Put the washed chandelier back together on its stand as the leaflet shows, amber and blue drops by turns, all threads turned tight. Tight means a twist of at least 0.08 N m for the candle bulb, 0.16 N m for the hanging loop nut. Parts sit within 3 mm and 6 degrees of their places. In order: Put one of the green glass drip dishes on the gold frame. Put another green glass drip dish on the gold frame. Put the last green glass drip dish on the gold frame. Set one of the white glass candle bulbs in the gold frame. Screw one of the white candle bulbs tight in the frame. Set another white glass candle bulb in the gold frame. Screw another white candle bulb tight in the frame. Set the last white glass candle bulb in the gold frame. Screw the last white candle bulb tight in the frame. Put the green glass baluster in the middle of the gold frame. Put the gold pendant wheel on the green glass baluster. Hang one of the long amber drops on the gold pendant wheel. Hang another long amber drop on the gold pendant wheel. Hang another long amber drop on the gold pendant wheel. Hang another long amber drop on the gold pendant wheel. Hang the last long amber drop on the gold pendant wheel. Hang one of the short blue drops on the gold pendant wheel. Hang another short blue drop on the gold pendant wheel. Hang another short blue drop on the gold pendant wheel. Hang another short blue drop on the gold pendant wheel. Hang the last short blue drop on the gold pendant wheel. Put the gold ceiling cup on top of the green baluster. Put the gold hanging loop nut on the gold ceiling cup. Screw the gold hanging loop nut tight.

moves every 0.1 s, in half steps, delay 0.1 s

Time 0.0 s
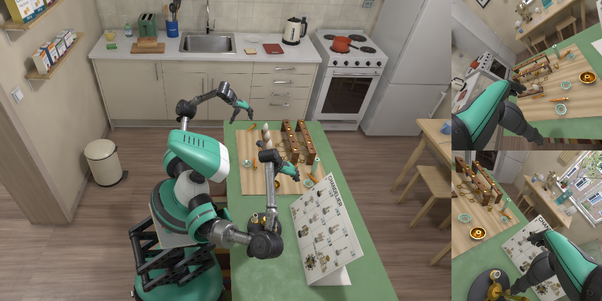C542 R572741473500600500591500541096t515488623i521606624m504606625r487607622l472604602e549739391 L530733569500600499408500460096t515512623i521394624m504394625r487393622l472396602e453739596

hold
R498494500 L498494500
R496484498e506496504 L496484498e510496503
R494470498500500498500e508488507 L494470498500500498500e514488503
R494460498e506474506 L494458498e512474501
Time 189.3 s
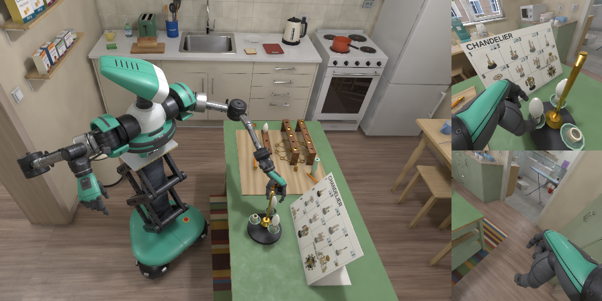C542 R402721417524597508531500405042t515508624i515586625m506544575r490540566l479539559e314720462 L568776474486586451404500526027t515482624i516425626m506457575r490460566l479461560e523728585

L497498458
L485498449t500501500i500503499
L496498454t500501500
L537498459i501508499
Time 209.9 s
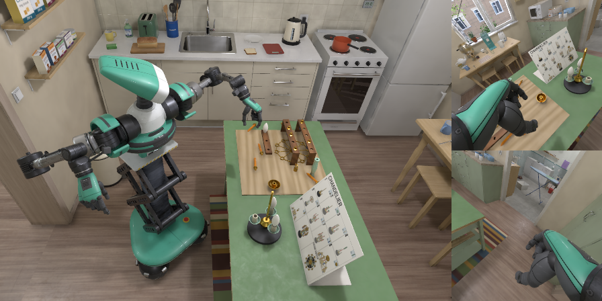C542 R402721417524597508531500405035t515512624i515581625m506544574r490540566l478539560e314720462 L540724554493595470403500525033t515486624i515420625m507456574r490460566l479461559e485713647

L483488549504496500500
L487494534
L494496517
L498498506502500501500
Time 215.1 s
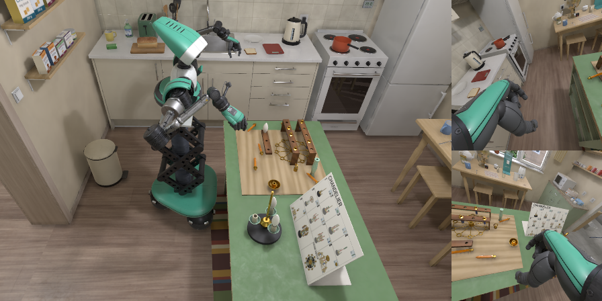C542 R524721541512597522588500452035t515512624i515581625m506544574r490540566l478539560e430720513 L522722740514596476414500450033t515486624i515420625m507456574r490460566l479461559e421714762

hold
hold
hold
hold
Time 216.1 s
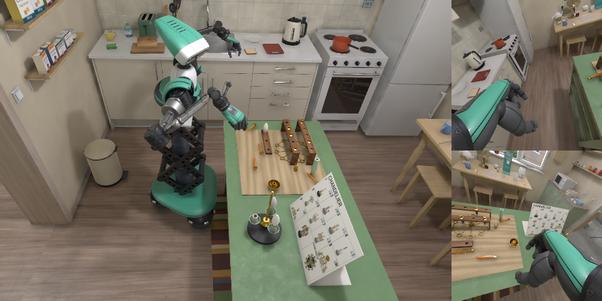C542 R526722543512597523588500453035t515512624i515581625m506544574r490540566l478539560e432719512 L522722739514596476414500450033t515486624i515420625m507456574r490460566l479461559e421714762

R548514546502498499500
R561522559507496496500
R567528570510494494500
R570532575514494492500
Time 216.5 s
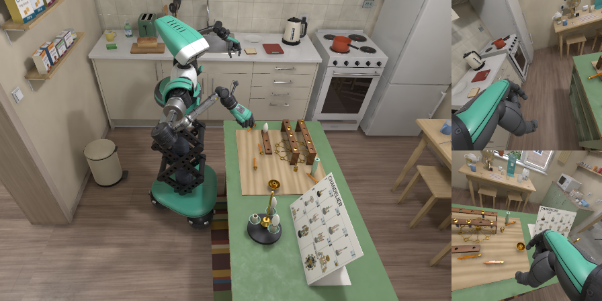C542 R537726554513596526589501455035t515512624i515581625m506544574r490540566l478539560e442715510 L522722739514596476414500449033t515486624i515420625m507456574r490460566l479461559e421714762

R570534579516494491500
R568534580516494491500
R566536584516494491500
R564538585517494493500
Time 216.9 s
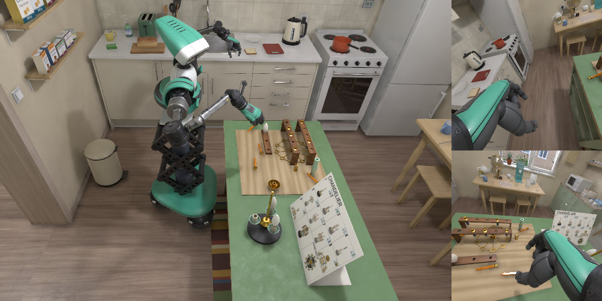C542 R551733571516592537591501459035t515512624i515581625m506544574r490540566l478539560e456712510 L522722739514596476414500449033t515486624i515420625m507456574r490460566l479461559e421714762

R560538586517494493500
R556542588517494493500
R553544590516492491500e571496518
R548546590517492493500
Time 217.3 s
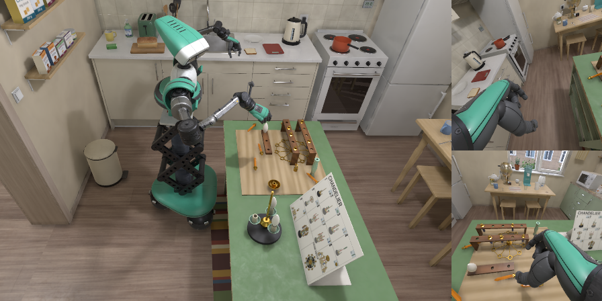C542 R563741590517586547593501464035t515512624i515581625m506544574r490540566l478539560e472711514 L522722739514596476414500449033t515486624i515420625m507456574r490460566l479461559e421714762

R544546590515494494500
R537554590513494495500
R532558590513494495500
R527564589513494495500
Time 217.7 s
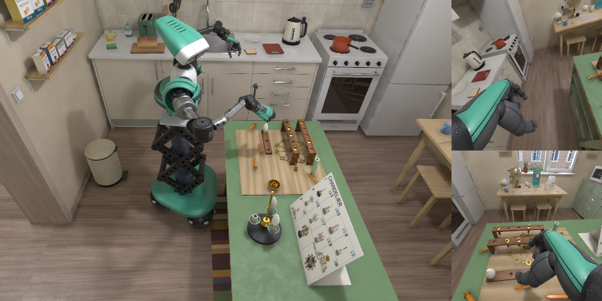C542 R571752608517581556595501469035t515512624i515581625m506544574r490540566l478539560e486713520 L522722740514596476414500449033t515486624i515420625m507456574r490460566l479461559e421714762

R520570586511494496500
R513576581511494496500e553536543
R510582576511496496500e546540543
R507586568509496495500
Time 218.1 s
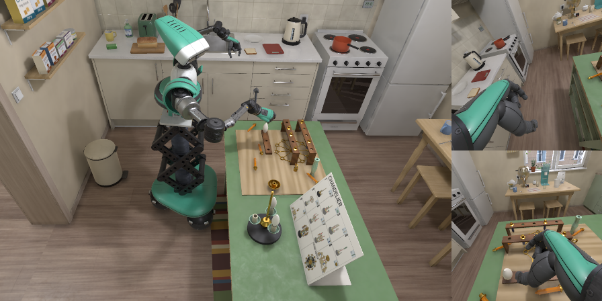C542 R574767625516576563596502473035t515512624i515581625m506544574r490540566l478539560e498720529 L522722739514596476414500450033t515486624i515420625m507456574r490460566l479461559e421714762

R506588557505498497500
R505580544
R506568534
R506550522e514526524
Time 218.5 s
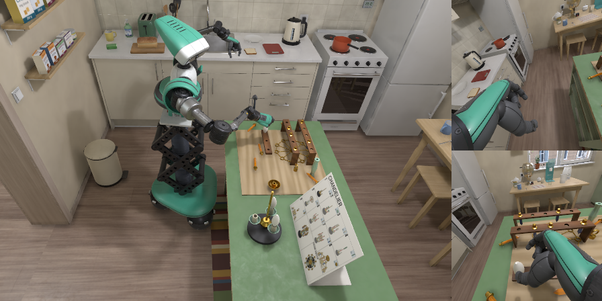C542 R575781635516574565597501474035t515512624i515581625m506544574r490540566l478539560e502728535 L522722740514596476414500450033t515486624i515420625m507456574r490460566l479461559e421714762

R504534514
R501518506
hold
hold
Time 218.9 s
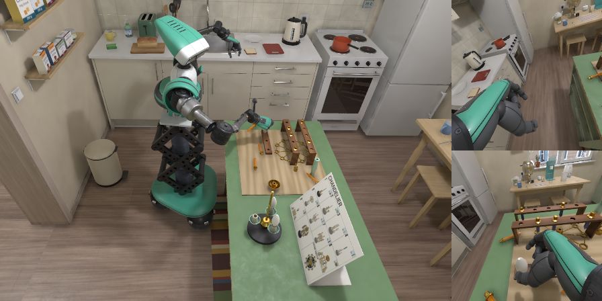C542 R576788637517574565597501474035t515512624i515581625m506544574r490540566l478539560e504733539 L522722740514596476414500450033t515486624i515420625m507456574r490460566l479461559e421714762

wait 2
R500508500
R499520503502500499500
R501534506
R502542511
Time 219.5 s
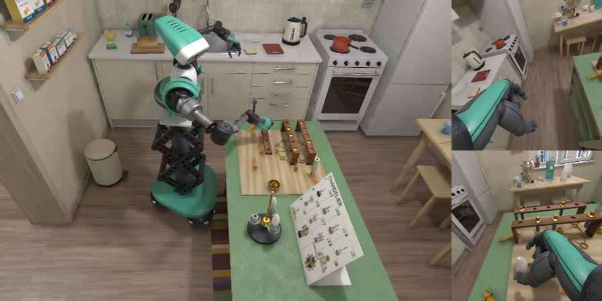C542 R576790638517574565597501474035t515512624i515581625m506544574r490540566l478539560e504735540 L522722740514596476414500450033t515486624i515420625m507456574r490460566l479461559e421714762

R503540512
R503534512
R502526508
R501520506501500497500e503508510
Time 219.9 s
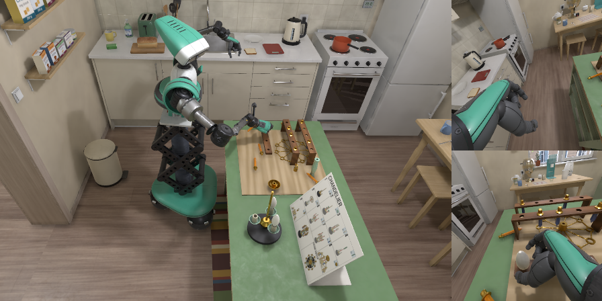C542 R576797640517574565597501474035t515512624i515581625m506544574r490540566l478539560e505739543 L522722740514596476414500450033t515486624i515420625m507456574r490460566l479461559e421714762

Re503502505
hold
hold
hold
R500500500t500505500i500495500
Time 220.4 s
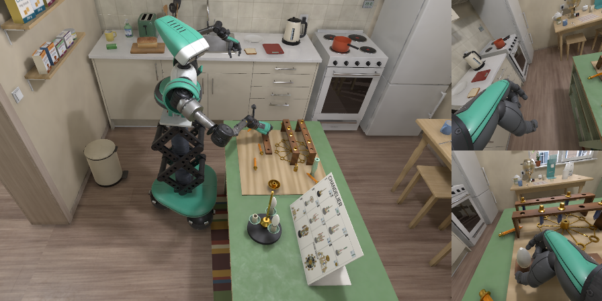C542 R576800641518573566597500474035t515512624i515581625m506544574r490540566l478539560e505740544 L522722740514596476414500450033t515486624i515420625m507456574r490460566l479461559e421714762

hold
Rt500505500i500495500
Rt500504500i500495500
Rt500504500i500495500
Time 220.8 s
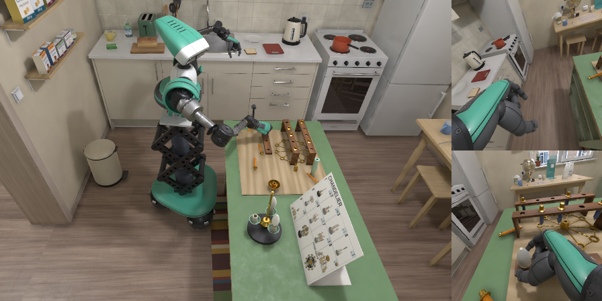C542 R576800641518573566597500474027t515517624i515575625m506544574r490540566l478539560e505740544 L522722740514596476414500450033t515486624i515420625m507456574r490460566l479461559e421714762

Rt500504500i500495500
Rt500504500i500495500
Rt500504500i500495500
Rt500504500i500495500
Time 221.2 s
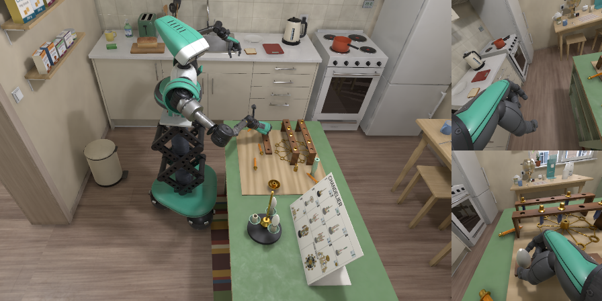C542 R576800641518573566597500474020t515522624i515570626m506544574r490540566l478539560e505740544 L522722740514596476414500450033t515486624i515420625m507456574r490460566l479461559e421714762

Rt499500500i500499500
Rt500506499i501493499m500500499r500500499l501500499
Rt501513497i502487496m500500497r500500497l501500497
Rt502518496i502483495
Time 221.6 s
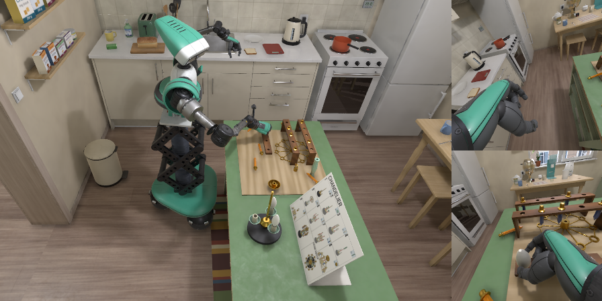C542 R576800641518573566597500474018t515523624i516568625m506544573r490540565l479539559e505740544 L522722740514596476414500450033t515486624i515420625m507456574r490460566l479461559e421714762

Rm500500497r500500497l501500497
Rt502518495i502484495m500500497r500500497l501500497
Rm500500497r500500497
R500492500m500500497r500500497l500500498
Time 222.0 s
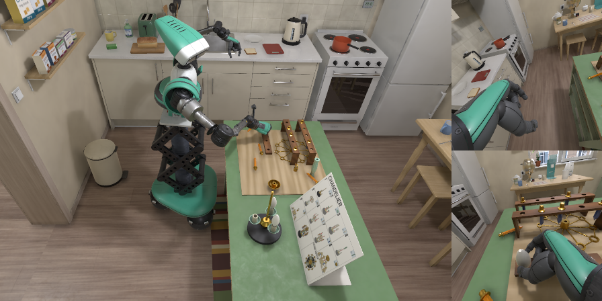C542 R576800641518573566597500474017t515524624i516567625m506544569r490540561l480539555e505740544 L522722740514596476414500450033t515486624i515420625m507456574r490460566l479461559e421714762

R500482500m500500497r500500497l500500498
R499470498
R496462493t501517496m500500497r500501498l500501498
R494462482
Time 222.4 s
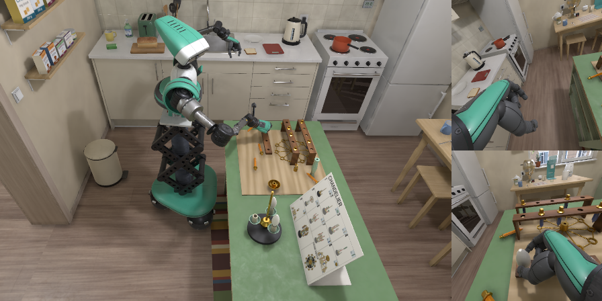C542 R576795640518573566597500474017t515524624i516567625m506544566r491540558l479539553e505738542 L522722740514596476414500450033t515486624i515420625m507456574r490460566l479461559e421714762

R492470467
R491480461m500501498r499501499l500501499
R491486466
R494492478
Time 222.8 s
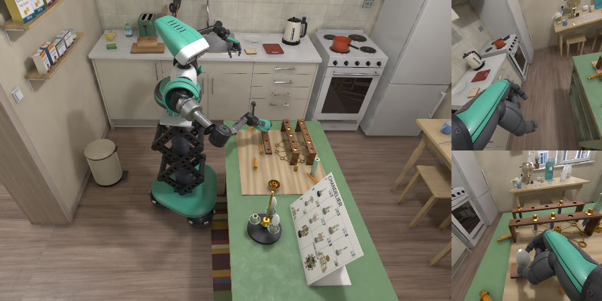C542 R575790634518573566597500474017t515524624i516567625m506545563r490541557l479541551e501734536 L522722739514596476414500450033t515486624i515420625m507456574r490460566l479461559e421714762

Rr500501499l500501499
hold
hold
R496498486500504500500
R492494470500508500500e487488482
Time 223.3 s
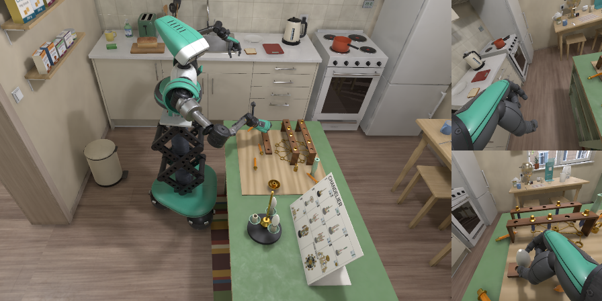C542 R574790632518573566597500474017t515524624i516567625m506545563r490542556l478542551e500734535 L522722740514596476414500450033t515486624i515420625m507456574r490460566l479461559e421714762

R487490450500512500500
R481486437500516500500
R477486418500522500500
R474486404501526502500
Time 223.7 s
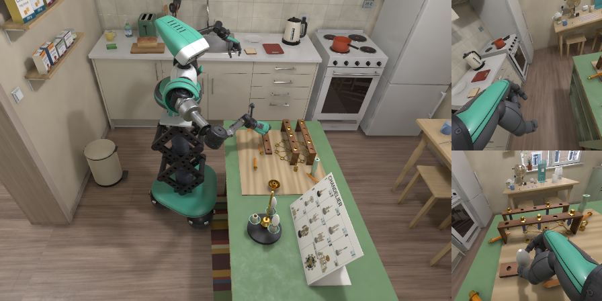C542 R572788621524573564594500465017t515524624i516567625m506545563r490542556l478542551e493732527 L522722740514596476414500450033t515486624i515420625m507456574r490460566l479461559e421714762

R475486394501528502500
R474486392500530500500e433470454
R474486392500530500500
R475486394500530500500
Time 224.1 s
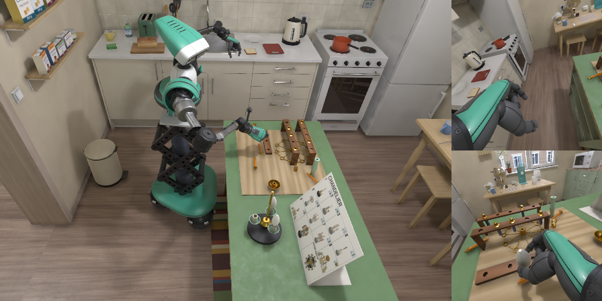C542 R567785600536573558584500446017t515524624i516567625m506545563r490542556l478542551e479726518 L522722739514596476414500450033t515486624i515420625m507456574r490460566l479461559e421714762

R476488393500532500500
R476486393500534500500t503518496r500501500
R478488392501534502500
R478488392501534502500
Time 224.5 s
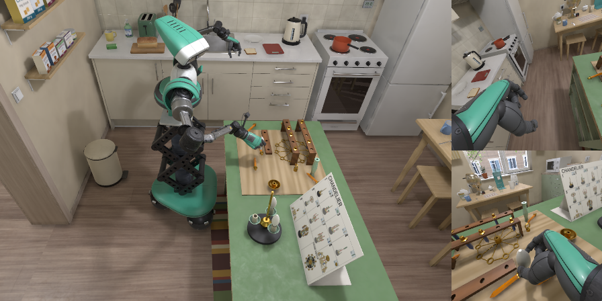C542 R562782578548573548570501429017t516524624i516567625m506545563r490542556l478542551e465721512 L522722739514596476414500450033t515486624i515420625m507456574r490460566l479461559e421714762

R478486392500534500500
R479486394500534500500
R481486393500534500500
R481486393500536500500
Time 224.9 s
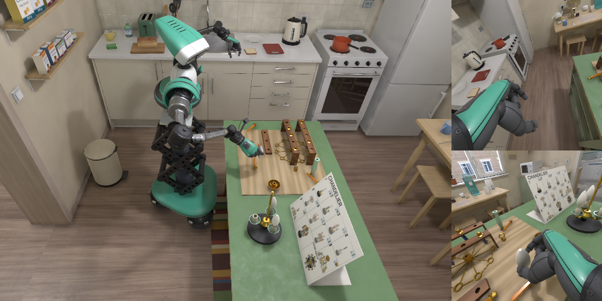C542 R558780555558573536551502414017t516524624i516567625m506545563r490543556l478542551e453716510 L522722739514596476414500450033t515486624i515420625m507456574r490460566l479461559e421714762

R481486393500536500500
R481486393500534500500
R483486392501534502500e463490501
R485484393501536502500t501517495
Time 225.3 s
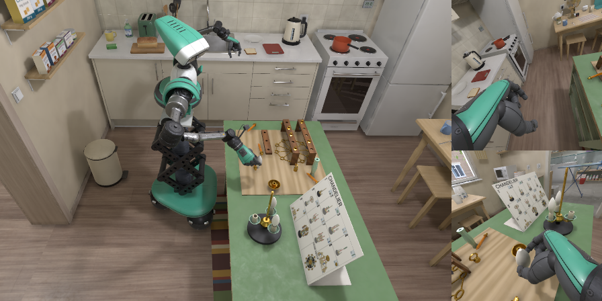C542 R555777532565573521529502404017t516524624i516567625m506545563r490543556l478542551e445712510 L522722739514596476414500450033t515486624i515420625m507456574r490460566l479461559e421714762

R486484394500534500500
R485486393500534500500
R484484391500534500500
R485484393500534500500
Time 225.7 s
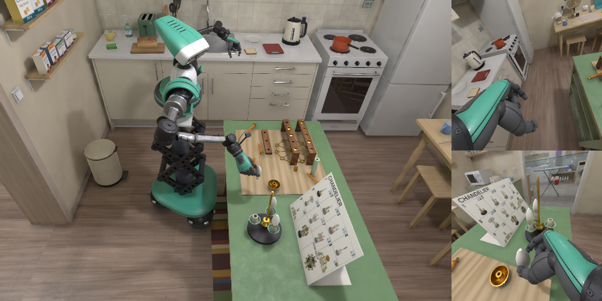C542 R552774510568573506505503400017t516524624i516567625m506545563r490543556l478542551e441710511 L522722739514596476414500450033t515486624i515420625m507456574r490460566l479461559e421714762

R487484392500532500500
R490484392500532500500
R490484392500532500500
R491486394501530502500t500517496
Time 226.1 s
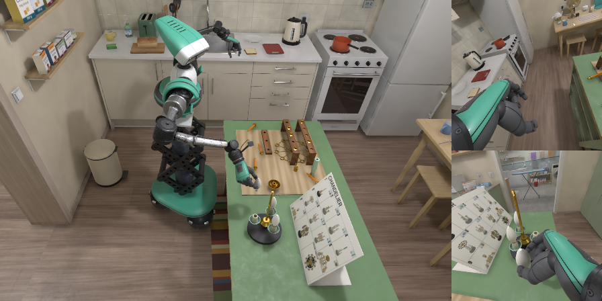C542 R550771487568573491483504402017t516524624i516567625m506545563r490543556l478542551e441710511 L522722739514596476414500450033t515486624i515420625m507456574r490460566l479461559e421714762

R491486394501528502500
R491488398500526500500
R494494411500524500500
R495500429500518500500
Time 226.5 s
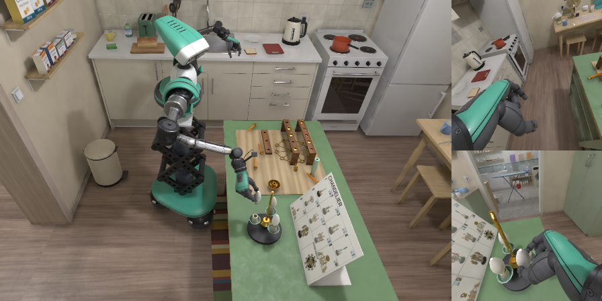C542 R548769466565573479464504407017t515524624i516567625m506545563r490543556l478542551e445711510 L522722739514596476414500450033t515486624i515420625m507456574r490460566l479461559e421714762

R497506451500510500500
R497510467499504498500
R498508485
hold
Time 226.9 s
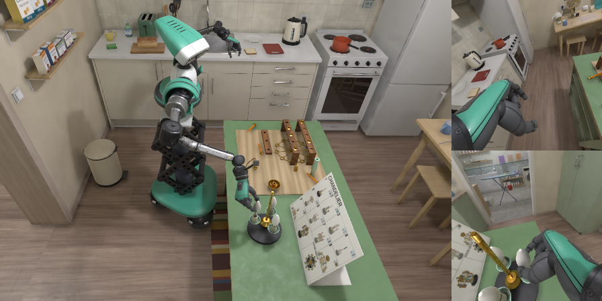C542 R547770456563573475458505409017t515524624i516567625m506545563r490543556l478542551e447712510 L522722739514596476414500450033t515486624i515420625m507456574r490460566l479461559e421714762

R500498500500500500500
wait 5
R501500502
hold
hold
hold
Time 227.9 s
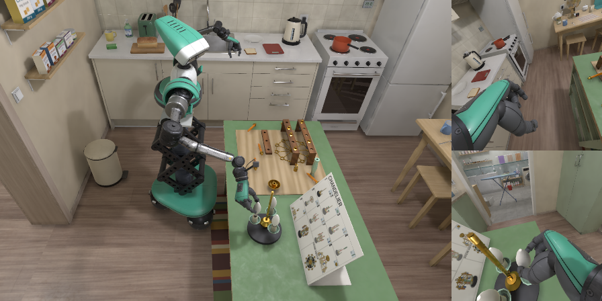C542 R547770456563573475458505409017t515524624i516567625m506545563r490543556l478542551e447712510 L522722739514596476414500450033t515486624i515420625m507456574r490460566l479461559e421714762

R500504507
R500506512498500501500
R499506510
R499504503
R500510500
